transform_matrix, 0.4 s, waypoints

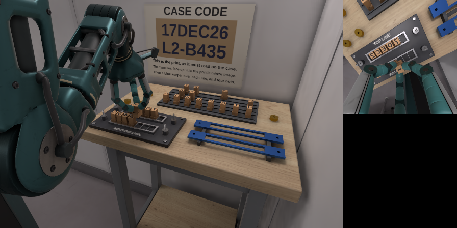R 226 227 92, 17 8 -98, -27 -95 -13, 17, tips 0 -17 152, 12 7 152, -16 9 152. Base. Camera 114 -286 354, 34 80 -50, 92 -40 -1
matrix: 0.948 -0.270 0.168 0.226 -0.287 -0.955 0.081 0.227 0.138 -0.125 -0.982 0.092; gripper: 0.017; thumb: 0.000 -0.017 0.152; index: 0.012 0.007 0.152; middle: -0.016 0.009 0.152
base: 0.000 0.000 0.000

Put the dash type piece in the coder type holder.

matrix: 0.948 -0.270 0.169 0.226 -0.287 -0.954 0.085 0.227 0.138 -0.129 -0.982 0.087; gripper: 0.002; thumb: 0.000 -0.010 0.149; index: 0.008 0.007 0.150; middle: -0.007 0.001 0.146
